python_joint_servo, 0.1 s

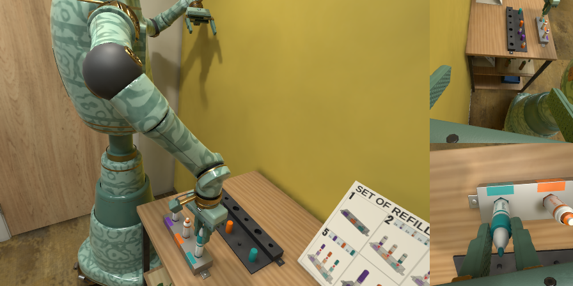R joints 29 85 -75 93 93 -50 -4, 256 -541 109, 0 0 -100, -48 88 0, 22. L joints 54 71 -20 119 -87 98 -61, 361 243 564, 16 -75 -64, -98 -18 -3, 110. Torso joints 495. Base. Camera 121 -985 636, 26 85 -46, 97 -23 12
right.servo_j([0.512, 1.489, -1.315, 1.627, 1.631, -0.874, -0.071])
right.gripper.move(0.022)
left.servo_j([0.942, 1.247, -0.349, 2.070, -1.516, 1.715, -1.072])
left.gripper.move(0.110)
torso.move(0.495)
base.move(0.000, 0.000, 0.000)

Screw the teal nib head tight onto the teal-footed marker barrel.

right.servo_j([0.504, 1.487, -1.306, 1.623, 1.635, -0.877, 0.405])
right.gripper.move(0.019)
